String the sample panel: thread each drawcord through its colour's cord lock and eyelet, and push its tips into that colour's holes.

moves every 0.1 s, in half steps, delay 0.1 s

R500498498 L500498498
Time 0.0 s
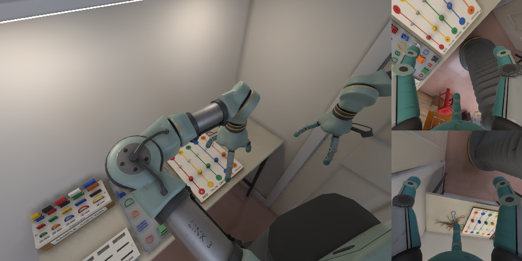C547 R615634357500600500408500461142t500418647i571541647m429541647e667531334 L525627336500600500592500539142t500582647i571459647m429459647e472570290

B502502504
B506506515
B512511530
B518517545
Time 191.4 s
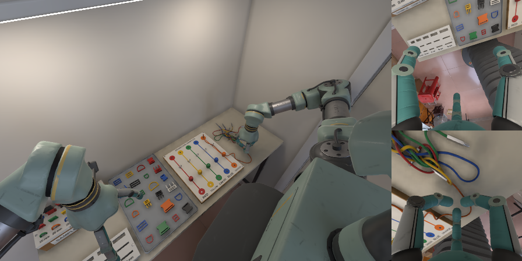C547 R561687392500600500579500439017t500484633i514508633m486508633e622595382 L447617281500600500561500579142t500582647i571459647m429459647e424562215

R505506502500458500500
R507510503500442500500
R507510503500438500500
R508510501502436501500
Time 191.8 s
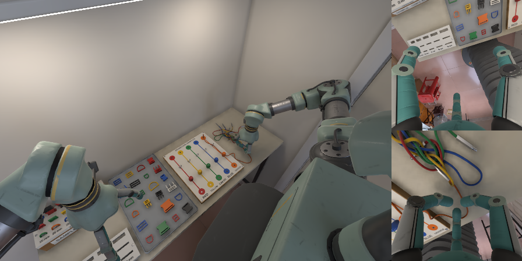C547 R561688393500600500590500456017t500484633i514508633m486508633e622595382 L447617281500600500561500579142t500582647i571459647m429459647e424562215

R507510503502436501500
R507510503502436501500
R507510503500438500500
R508512501500438500500
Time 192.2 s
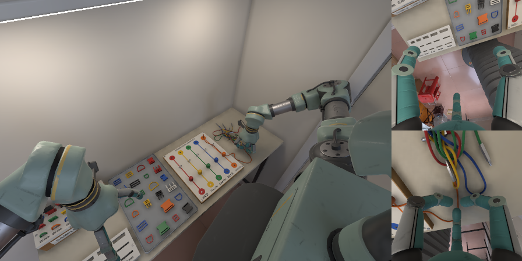C547 R563691394500600500600500495017t500484633i514508633m486508633e623596381 L447617281500600500561500579142t500582647i571459647m429459647e424562215

R508512501500442500500
R504516502500456500500
R503516499500476500500
R501512498500490500500
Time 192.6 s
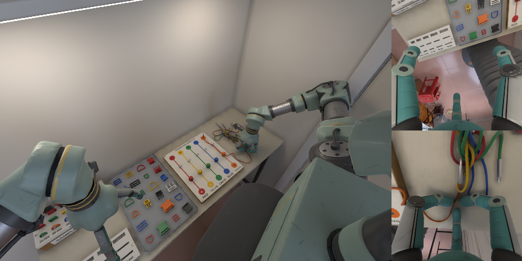C547 R564693394500600500595500530017t500484633i514508633m486508633e622596382 L447617281500600500561500579142t500582647i571459647m429459647e424562215

hold
hold
Rm501500500
hold
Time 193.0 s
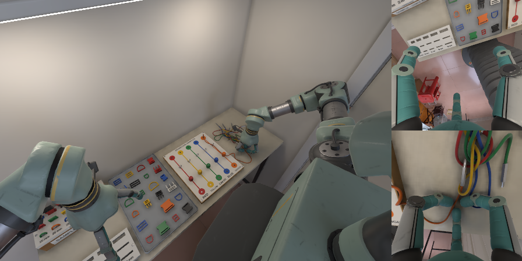C547 R564695394500600500594500534016t500484633i514508632m486508633e622597382 L447617281500600500561500579142t500582647i571459647m429459647e424562215

Rt500504500i497498500m504498500
Rt500505500i496497500m504497500
Rt500505500m504497500
Rt500504500i496497500m504497500
Rt500504500i496498500m504498500
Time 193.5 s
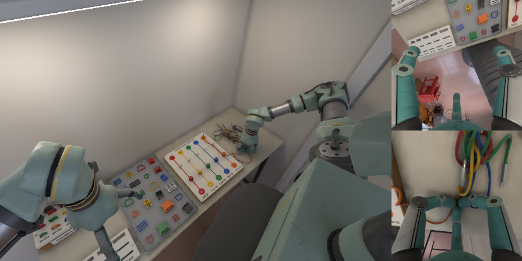C547 R564695395500600500594500534007t500489632i510506632m490506632e622597382 L447617281500600500561500579142t500582647i571459647m429459647e424562215

Rt500504500i496498500m504498500
Rt500504500i496498500m504498500
Rt500505500m504498500
Rt500505500i496497500m502498500
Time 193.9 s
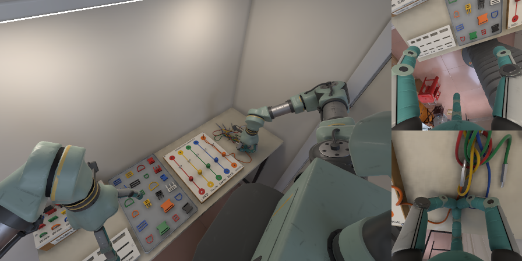C547 R564695395500600500594500535000t500492633i507504633m493504633e622597382 L447617281500600500561500579142t500582647i571459647m429459647e424562215

Rt500501499i499499499m502499499
Rt500504497i496497497m505496496
Rt500505496i494496495m507495495
hold
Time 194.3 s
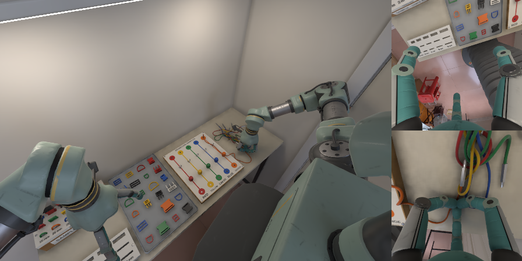C547 R564695395500600500594500535000t500493634i507505633m493504634e622597382 L447617281500600500561500579142t500582647i571459647m429459647e424562215

Ri494496496
hold
R503500497
R503496497
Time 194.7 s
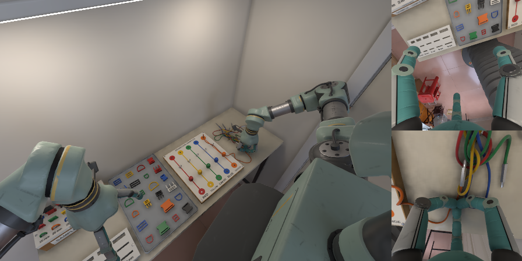C547 R564695395500600500594500535000t500493634i507504633m493504634e622597382 L447617281500600500561500579142t500582647i571459647m429459647e424562215

R503492497
R503488497
R508486488
R512486477
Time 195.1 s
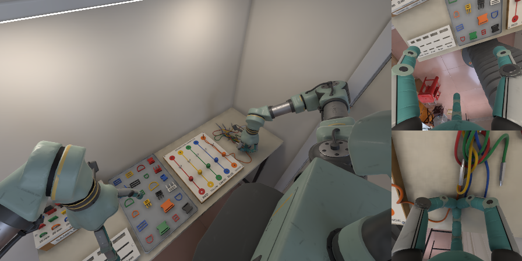C547 R564694394500600500594500534000t500493634i507504633m493504634e622597382 L447617281500600500561500579142t500582647i571459647m429459647e424562215

R517490468
R520492465
R523496464
R524498462
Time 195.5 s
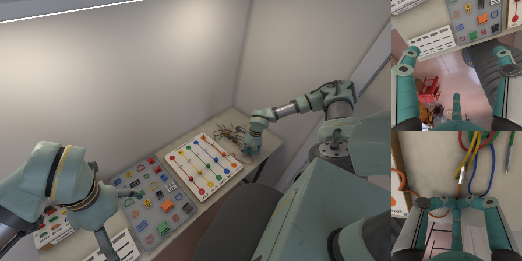C547 R567692389500600500594500534000t500493634i507504633m493504634e625595380 L447617281500600500561500579142t500582647i571459647m429459647e424562215

R522498462
R521500463
R515506472
R510512483
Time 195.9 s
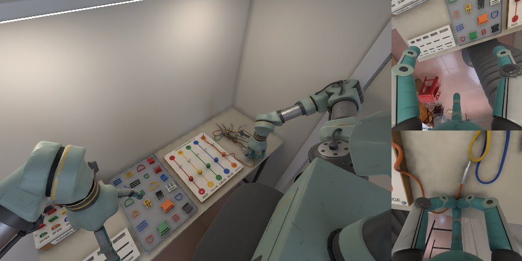C547 R571693383500600500594500534000t500493634i507504633m493504634e628593378 L447617281500600500561500579142t500582647i571459647m429459647e424562215

R503510493
R502506496
R501500498
hold
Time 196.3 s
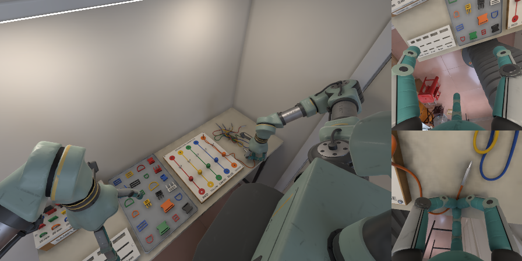C547 R572695382500600500594500534000t500493634i506504633m493504634e628594378 L447617281500600500561500579142t500582647i571459647m429459647e424562215

hold
hold
Rt500503497i497498497m504498496
Rt500497498i502501498m498501498
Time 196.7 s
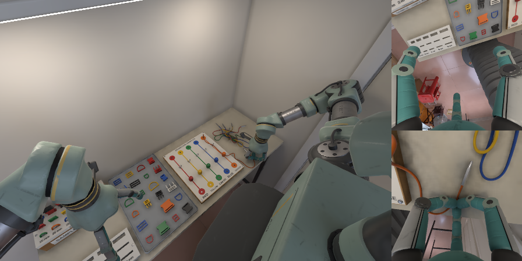C547 R572695382500600500594500534000t500493634i507504633m493504634e628594378 L447617281500600500561500579142t500582647i571459647m429459647e424562215

Rt500492499i507503499m494503499
Rt500491500i507504500m493504500
Rt500494500
Rt500497500m497502500
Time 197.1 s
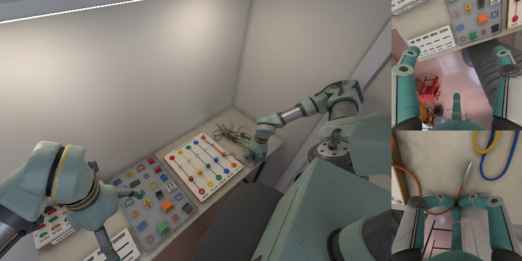C547 R572695382500600500594500534013t500485633i512507632m488507632e628594378 L447617281500600500561500579142t500582647i571459647m429459647e424562215

hold
R501496498
R500480500
R500464504502496501500
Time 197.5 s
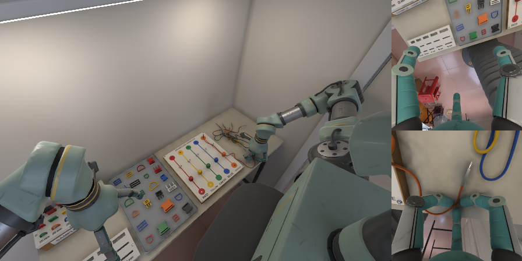C547 R572695382500600500594500534017t500483632i514508633m486508632e628594378 L447617281500600500561500579142t500582647i571459647m429459647e424562215

R497462516502488501500t500501500
R497472527500480500500
R497486525500482500500
R499492513
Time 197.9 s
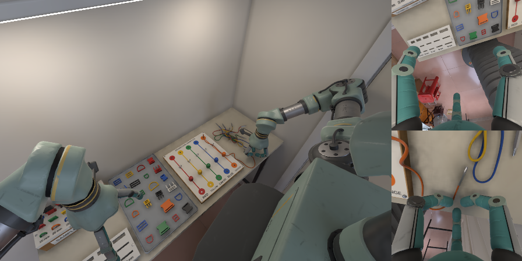C547 R572689385500600500591500542016t500484632i514508633m486508632e630592377 L447617281500600500561500579142t500582647i571459647m429459647e424562215

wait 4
R501498498
hold
hold
hold
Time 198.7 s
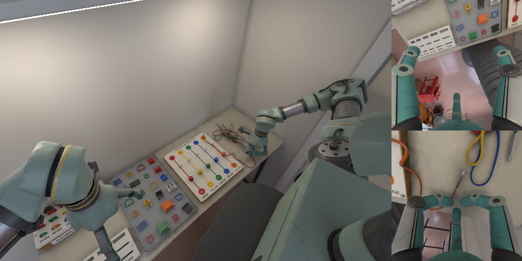C547 R571689387500600500590500544016t500484632i514508633m486508632e630592377 L447617281500600500561500579142t500582647i571459647m429459647e424562215

R489512506500502500500
R478526514501504498500
R476532514
R485526509
R495514502500502500500
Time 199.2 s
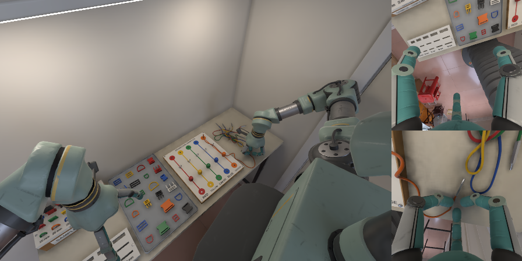C547 R569693389500600500591500542016t500484632i514508633m486508632e626595379 L447617281500600500561500579142t500582647i571459647m429459647e424562215

R501504498
hold
hold
Rt500499501
